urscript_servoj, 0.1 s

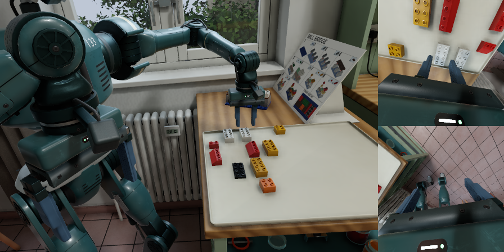R joints 78 44 -58 119 -86 115 -106, 377 -178 1075, 0 0 -100, 0 -100 0, 110. L joints 90 81 -103 112 -95 78 -28, 378 402 915, 0 1 -100, -86 -52 0, 41. Torso joints 417. Base. Camera 636 -314 1315, -50 73 -47, 84 53 -9
servoj([1.3661, 0.7712, -1.0069, 2.0830, -1.4928, 2.0078, -1.8544]) # right
rq_move(0) # right
servoj([1.5718, 1.4207, -1.7999, 1.9465, -1.6610, 1.3618, -0.4902]) # left
rq_move(159) # left
set_torso([0.417])
set_base([0.000, 0.000, 0.0000])

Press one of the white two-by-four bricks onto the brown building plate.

servoj([1.5639, 1.4209, -1.8022, 1.9440, -1.6645, 1.3495, -0.4935]) # left
set_base([0.000, 0.000, 0.0001])
